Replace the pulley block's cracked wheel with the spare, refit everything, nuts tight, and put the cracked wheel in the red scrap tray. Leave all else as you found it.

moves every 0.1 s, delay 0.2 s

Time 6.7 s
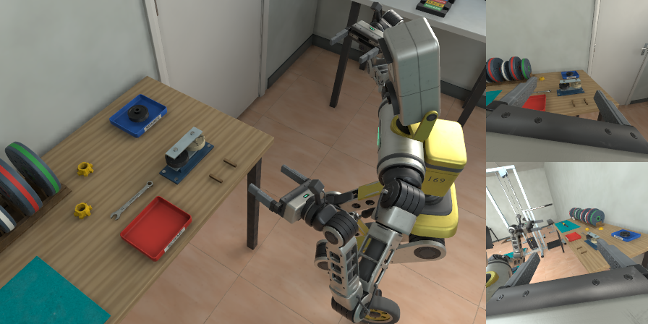C551 R576687515423507437437499577110e631749578 L511697400429507570570524567110e568761347

hold
R500499500 L500499500
R500495500e500495500 L500495500e500495500
R500490500e500490500 L500490500e500490500
R500485500e500485500 L500485500e500485501
R500481500e500480500 L500481500e500481500
R500477500e501476501 L500477500e499476498
R500476500e501475502 L500476500e499476497
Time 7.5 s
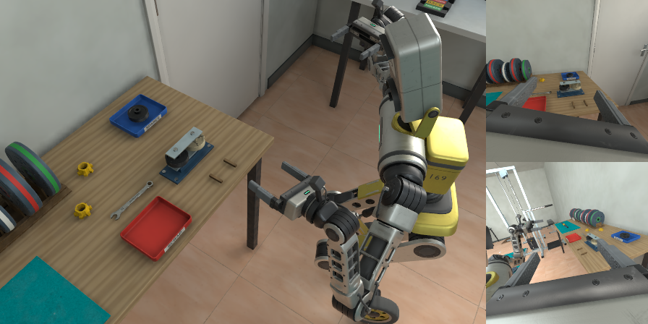C551 R576682515423507437437499578110e631742578 L511691400429507570570524567110e567755346

R500478500e500478501 L500478500e499478499
R500480500e500481500 L500480500e500481500
R500481500e500481500 L500481500e500481501
R500480500e500480500 L500480500e500480500
R500481500e500481500 L500480500e500481500
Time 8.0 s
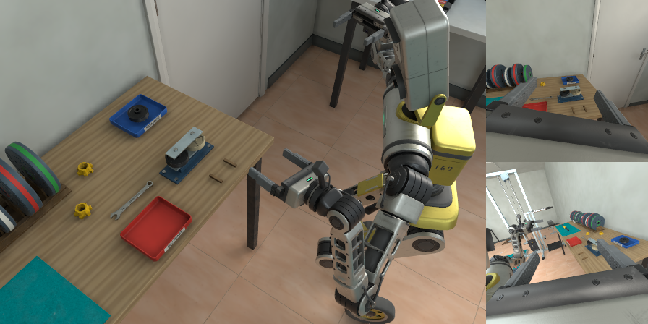C551 R576669515423507437437499577110e631730578 L511679400429507570570524567110e567743346

R500482500e500482499 L500482500e501482501
R500481500e500481500 L500481500e501481501
R500479500e500479500 L500479500e500479500
R500478500e500478501 L500478500e499478499
R500480500e500480500 L500480500e500480500
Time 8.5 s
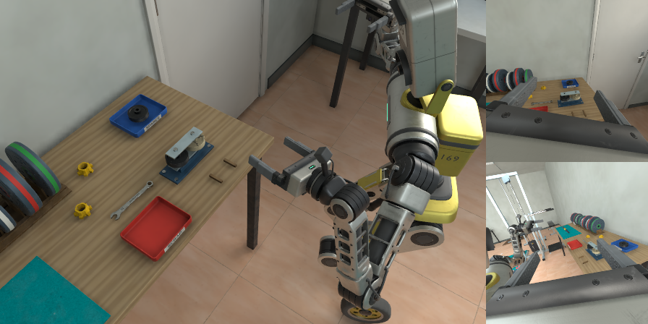C551 R576659515423507437437499577110e632719578 L511668400429507570570524567110e567731346

R500480500e500481500 L500480500e500480500
R500480500e500480500 L500480500e500480500
R500482500e499482499 L500482500e500482501
R500481500e500481500 L500481500e500481501
R500481500e500481500 L500481500e500481500
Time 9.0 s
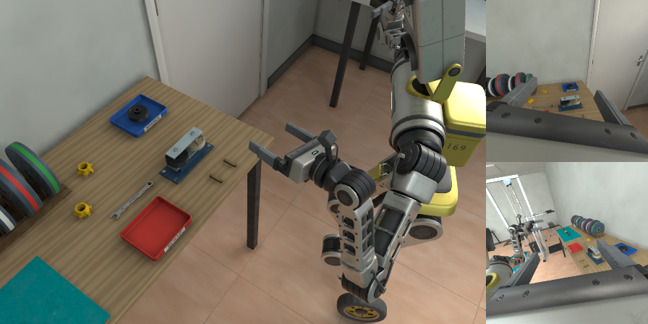C551 R576647515423507437437499577110e631707578 L511657400429507570570524567110e567720346

R500481500e500481500 L500481500e500481500
R500481500e500481500 L500481500e500481500
R500481500e500481500 L500481500e500481500
R500482500e499482499 L500482500e501482501
R500485500e498487497 L500485500e502485503
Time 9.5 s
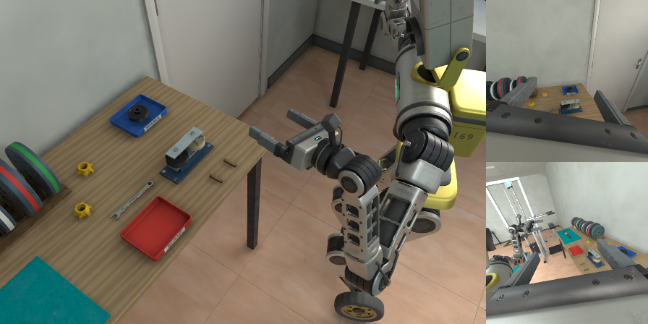C551 R576637515423507437437499577110e632697578 L511646400429507570570524567110e567710346

R500490500e498492497 L500490500e502490503
L500496500e501496502
R500499500 L500499500
hold
hold
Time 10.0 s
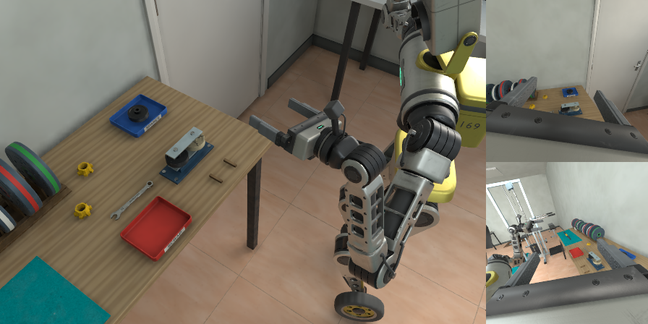C551 R576631515423507437437499577110e631693577 L511641400429507570570524567110e568705347

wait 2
B501500503
B502500509
B505500516
B507500524
B509500532
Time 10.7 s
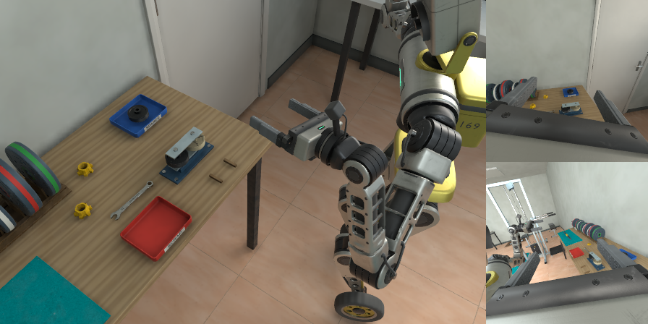C551 R574631515424507436435499576110e627693578 L512641398428507569568524569110e569705346

R499500499 L500500499 B511501539
B513501546
B515501553
L500500500 B516500558
B518501563
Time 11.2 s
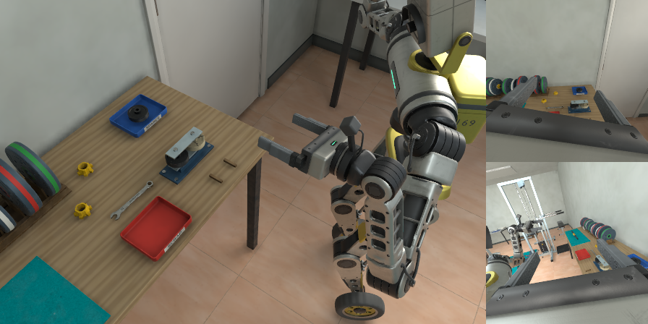C551 R559631507434507425425499566110e600693577 L515641383419507558558524578110e581705339

B519501568
L500500499 B520501573
B521502576
R500499500 B522502578
B523502580
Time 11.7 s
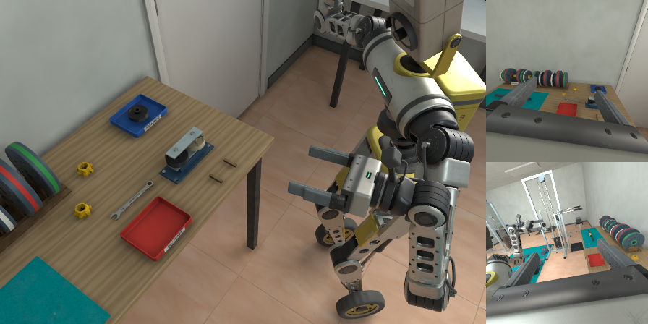C551 R537631489455507411411499545110e557693567 L526641358407507535536524590110e601705332

B523501582
B523502582
B523502581
B523502580
B522501579
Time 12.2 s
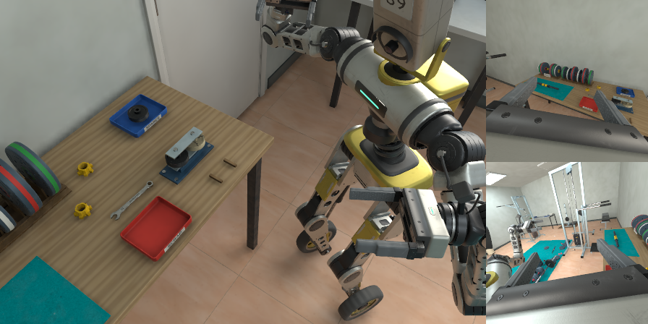C551 R517631461485507401401499515110e512692541 L547641332400507505507524597110e627705331

B521501576
B520501572
B519502568
B518502564
B516501559
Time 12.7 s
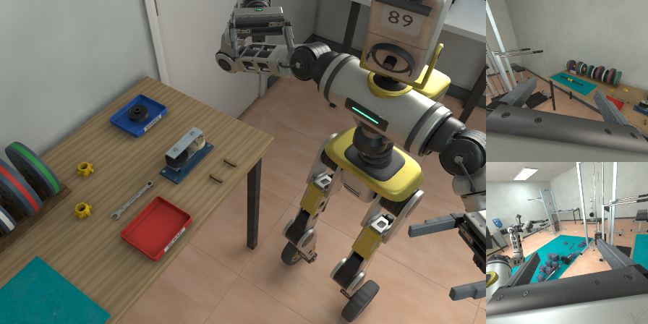C551 R507631430514507401401499486110e480692506 L573641315403507476478524595110e649705337

B515500553
B513500546
L499500500 B511500539
R500500501 B509501532
B507500525
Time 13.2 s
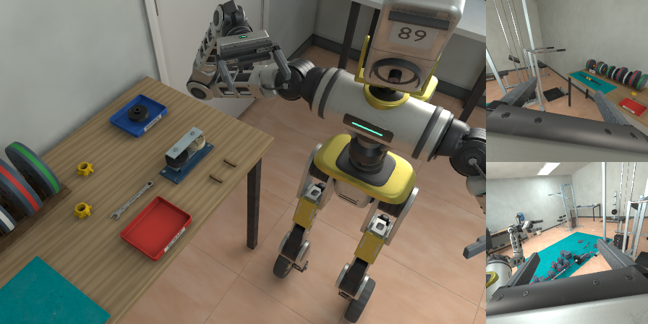C551 R506631407534507406406499466110e464692478 L593641308410507457459524588110e663705344

B505500517
L499500500 B503500509
R500500501 L499500500 B501500501
B501500493
B503500483
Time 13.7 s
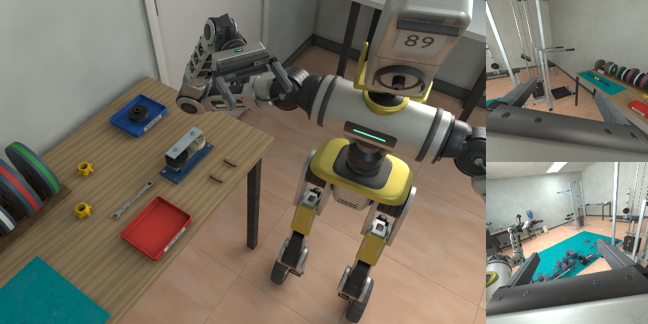C551 R506631399540507409409499459110e461693469 L601641306413507450453524585110e667705347

B506500473
L499500499 B509500465
B510500457
L499500500 B512499449
R500500501 B513499442
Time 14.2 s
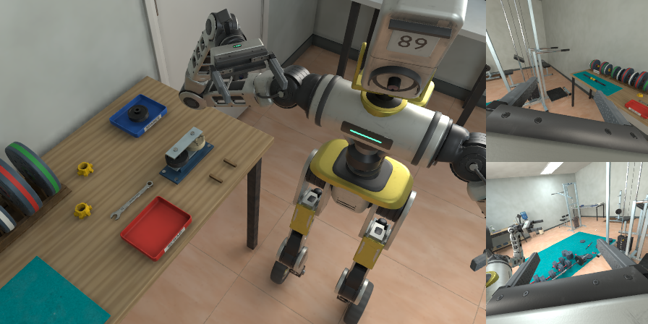C551 R502631404532507405405499468110e464693479 L587641303409507459461524589110e655705335

L498500500 B514499436
B515499430
B517499426
B518499423
B518499421
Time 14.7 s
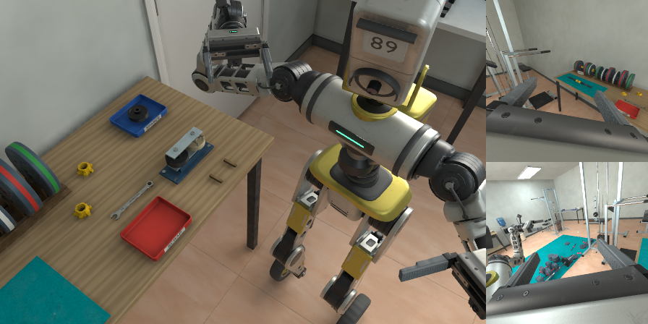C551 R494631417508507401400499492110e475693500 L552641299402507482484524596110e624705313

R500500501 B517499420
R500500501 B517498421
B518498422
B517499424
B516499427
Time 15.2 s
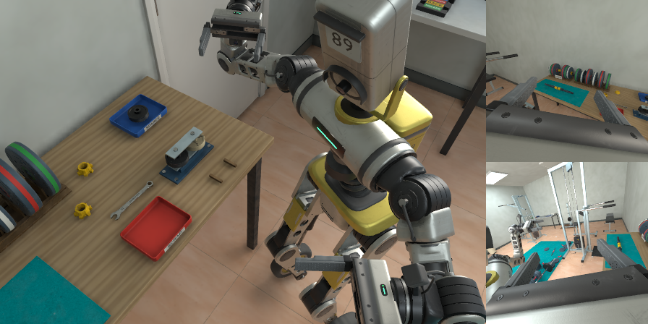C551 R488631437478507403402499522110e495693521 L508640306401507512513524596110e581705298

B515499432
B514499438
B512500445
B511500452
B509500459
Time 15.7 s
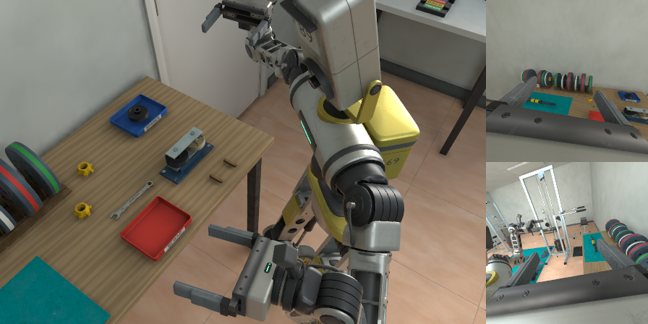C551 R487631454453507412412499547110e516693533 L472641323408507537538524589110e543705295

B507499467
L501500499 B505499477
R500500499 B503500486
L501500499
hold
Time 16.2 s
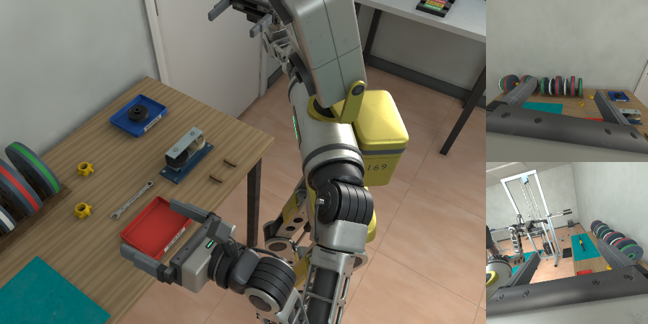C551 R489631463442507419418499558110e526693537 L458640334413507549549524584110e526705298

hold
hold
hold
hold
hold
R499501500499500499500
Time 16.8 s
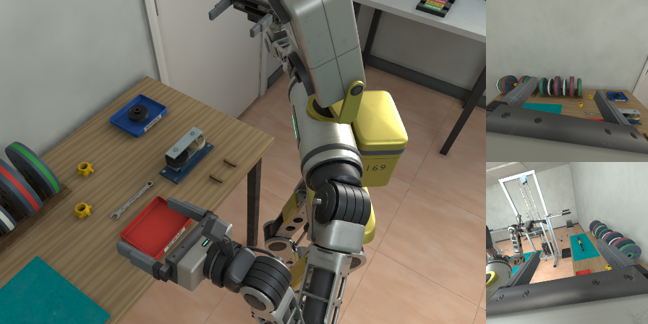C551 R489631462442507419419499558110e526693537 L457641334413507549549524583110e526705298

R496501500498500496500
R494502501497500494500e496500499
R492503501496500492500e493501498
R489505501495500489500e494501498
R487506500495500486500e494500499
R486507499494500484500e492500498
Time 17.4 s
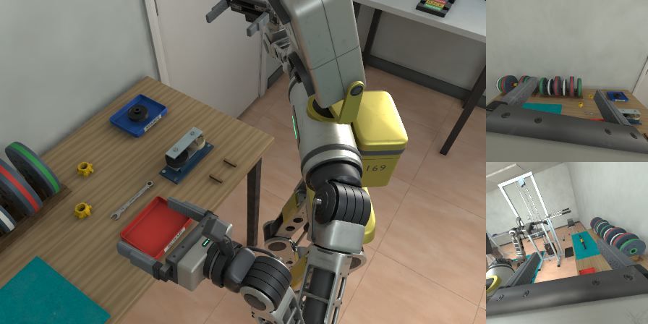C551 R486632463443509418419511558110e524693536 L457641334413507549549524583110e526705297

R484509499493501482500e491501497
R481512498493501480500e490502497
R479514497493502478500e489501497
R478516496492502476500e488500496
R478518494493503474500e487500496
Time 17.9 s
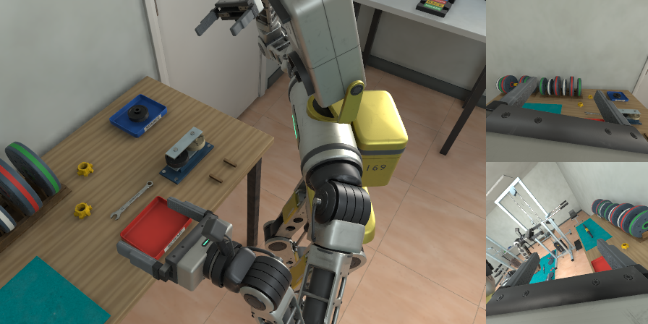C551 R477638462447517417429544555110e519693535 L457641334413507549549524583110e526705298

R477521493494504473500e487499496
R477524491495505472500e486499495
R477527490495505471500e487498495
R477530489497506470500e486497495
R478533488498508469500e485497494
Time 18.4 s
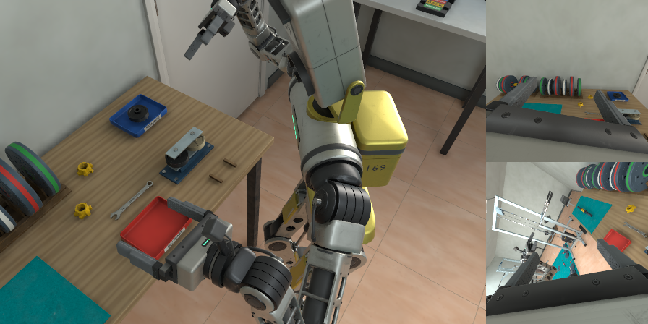C551 R464649458454533418465579551110e512693532 L457640334413507549549524584110e526705298

R480535487500510469500e484496494
R481537487502511469500e484495494
R483539488503512470500
R485541490505513471500
R488542491507514472500e486493494
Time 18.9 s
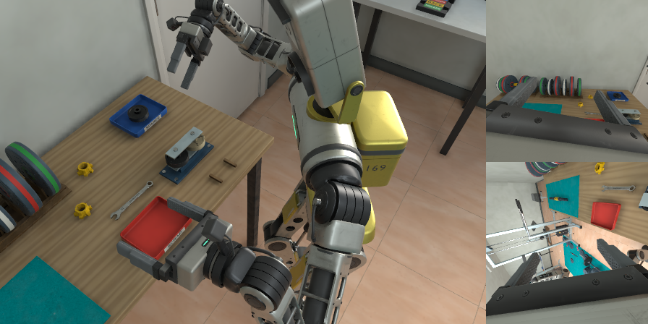C551 R453668451467556424524583551110e503691528 L457640334413507549549524584110e526705298

R490542493509516474500e487491495
R491542496510517476500e488491495
R493541499511517478500e488492494
R494540502512518480500e489491495
R496538506513518483500e490491495
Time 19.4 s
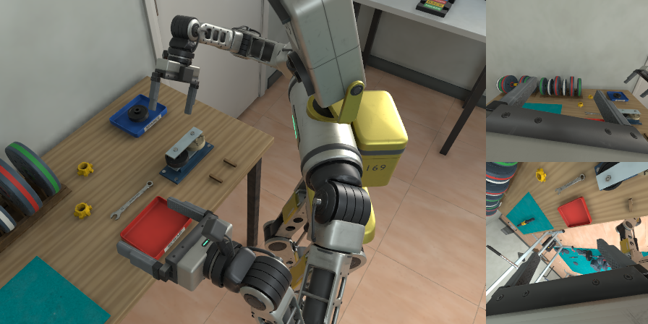C551 R447692447481580442573550546110e495686525 L457640334413507549549524584110e526705298

R497536508514518485500e491491496
R497533510514517487500e491492495
R498529512513516489500e492493495
R499526513513516492500e493492496
R499523514513515493500e494492497
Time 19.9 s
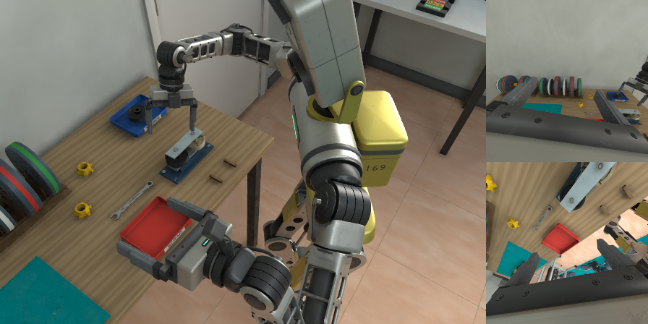C551 R445712451493595469595516525110e490682522 L457640334413507549549524584110e526705298

R499520514511513495500e495493497
R499517514510512496500e496495497
R499514513509510497500e496495497
R499511510508508498500e496496497
R500508508506506499500e497496498
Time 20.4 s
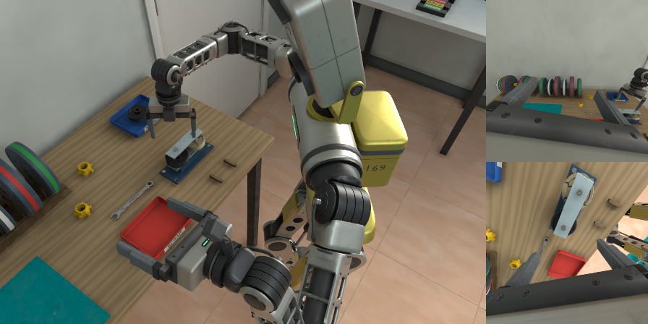C551 R444723459498600491600502501110e488678520 L457640334413507549549524583110e526705298

R500505506504505499500e499497500
R500502504
hold
R500501501501500500500
hold
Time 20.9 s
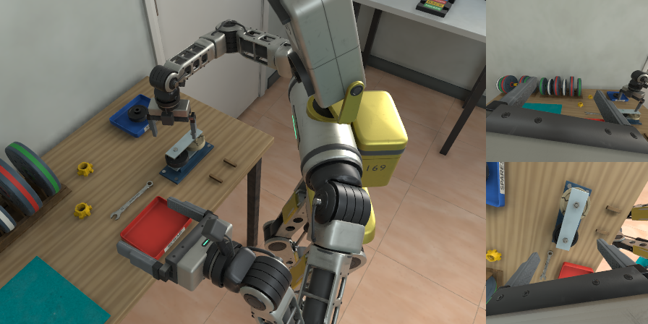C551 R444726462500600499600500492110e487677520 L457640334413507549549524583110e526705298

hold
R499507499500500500467
R498516497499500500460
R497523497499499500460
R496524497500499500460
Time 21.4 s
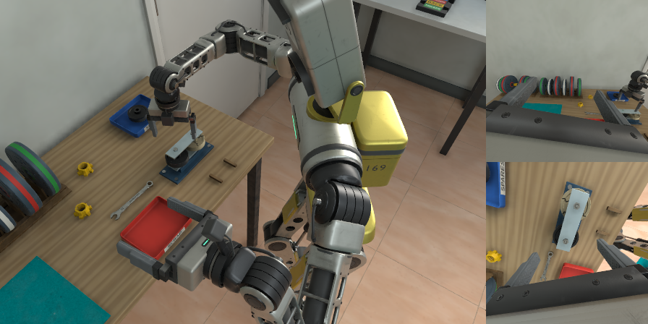C551 R444729462500600500600500492083e487679519 L458640334413507549549524583110e526705298

R497520498500500500468
R499516499
R500513500
R500510500
R500506500
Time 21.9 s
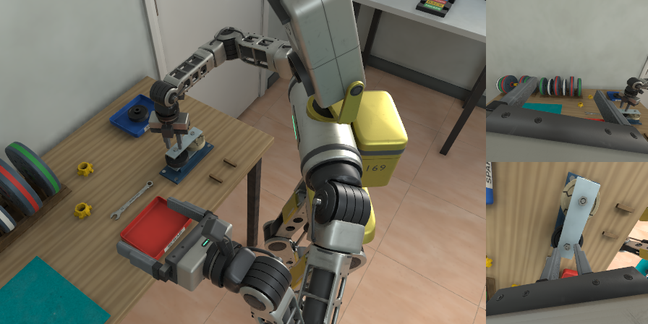C551 R443740461500600500600500493027e487683518 L457640334413507549549524583110e526705298

hold
hold
R500499500500500500473
hold
hold
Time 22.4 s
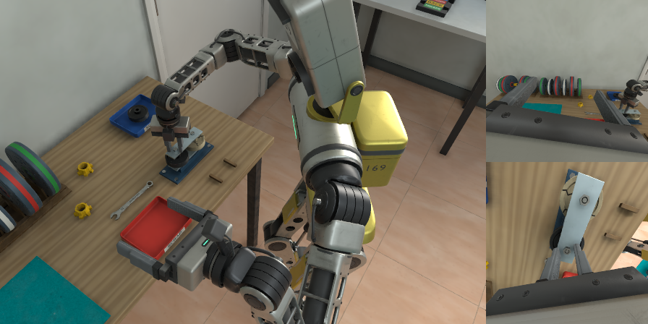C551 R443742461500600500600500493027e487683518 L457640334413507549549524583110e526705298

hold
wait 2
R499500500500477500500
R499500500500455500500
R499500500500448500500
R499500500500447500500
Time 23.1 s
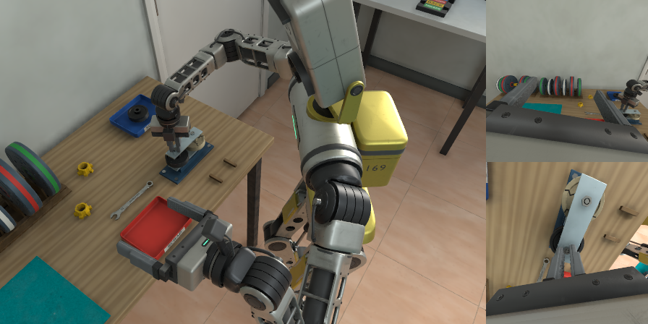C551 R443742461500600500599500516012e486683518 L458640334413507549549524583110e526705298

R499500500500446500500e498493500
R499500500500446500500
R499500500500447500500
R499500500500447500500
R499500500500447500500
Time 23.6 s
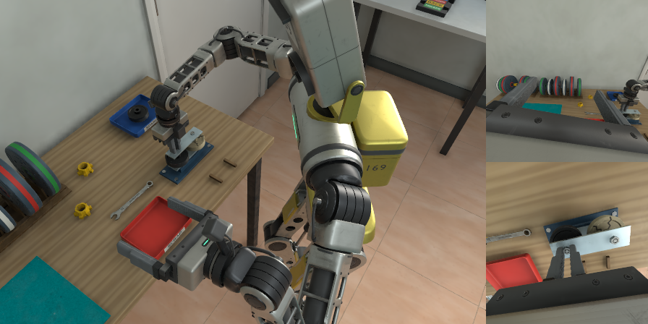C551 R443742461501600500539499592012e486680518 L458640334413507549549524583110e526705298

R499500500499447500500
R499500500499446500500
R499500499500446501500
R499500499500447501500e499493501
R499500499499447500500
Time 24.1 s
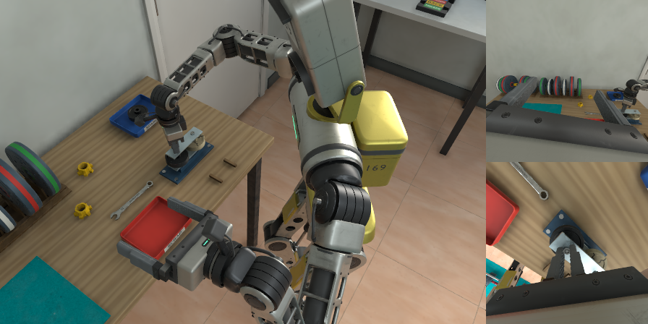C551 R443742461501600501443500582012e485679518 L458640334413507549549524583110e526705298

R499500499499446500500
R499500499500446500500
R499500499500447500500
R499500499499447500500
R499500499499447500500
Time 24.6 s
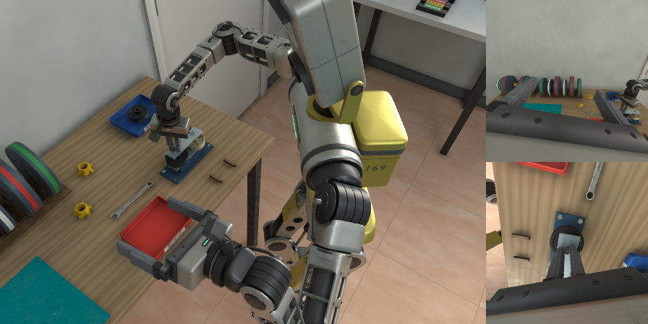C551 R443742461500600501400500496012e485677518 L458640334413507549549524583110e526705298

R499500499500447500500
R499500499500446500500
R500500499500446500500e499494500
R500500499500447500500
R500500499500447500500
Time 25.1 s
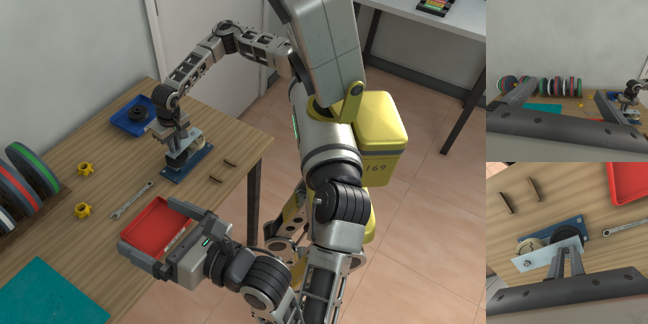C551 R442741461500600500450500413012e485675518 L458640334413507549549524583110e526705298

R500500499500447500500
R500500499500450500500
R500500500500469500500
R500500500500489500500
hold
